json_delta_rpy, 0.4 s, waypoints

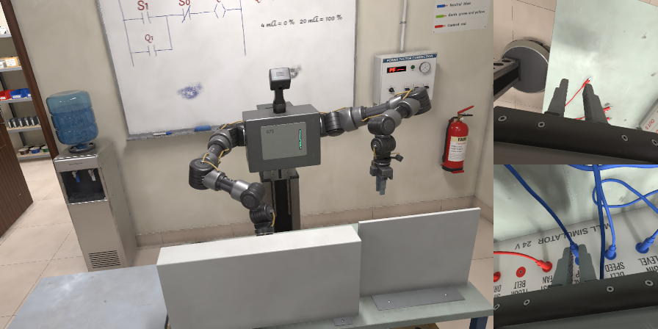R 697 -170 105, 61 -1 -79, 2 100 0, 11. L 400 360 211, 0 0 -100, 100 0 0, 24. Base. Camera 1724 -261 960, -92 4 -39, 8 99 -9

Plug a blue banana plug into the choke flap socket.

{"right": {"position": {"x": 10.3, "y": -0.1, "z": 0.7}, "rotation": {"roll": -0.2, "pitch": -1.3, "yaw": 0.0}, "grip": 0.00}, "left": {"position": {"x": 0.0, "y": -0.1, "z": 0.1}}, "base": {"forward": 0.1, "left": 0.0, "turn_left": 0.0}}
